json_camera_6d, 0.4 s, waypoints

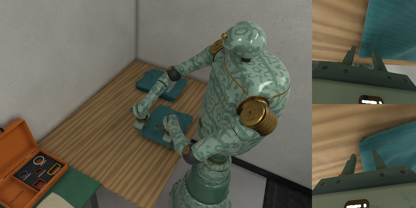R -78 162 1547, 3 63 77, 47 -69 55, 46. L 84 229 1487, 2 63 78, 46 -70 55, 46. Base. Camera 1203, 6 -75 -66
{"right": {"position": [-0.078, 0.162, 1.547], "rotation": [-0.884, -0.345, 0.314, 0.466, -0.694, 0.549], "gripper": 0.046}, "left": {"position": [0.084, 0.229, 1.487], "rotation": [-0.890, -0.342, 0.303, 0.456, -0.698, 0.552], "gripper": 0.046}, "base": [0.000, 0.000, 0.000]}

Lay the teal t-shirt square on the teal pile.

{"right": {"position": [-0.080, 0.183, 1.566], "rotation": [-0.885, -0.345, 0.314, 0.465, -0.694, 0.549], "gripper": 0.046}, "left": {"position": [0.083, 0.250, 1.506], "rotation": [-0.890, -0.342, 0.303, 0.456, -0.698, 0.552], "gripper": 0.046}, "base": [0.000, 0.000, 0.000]}
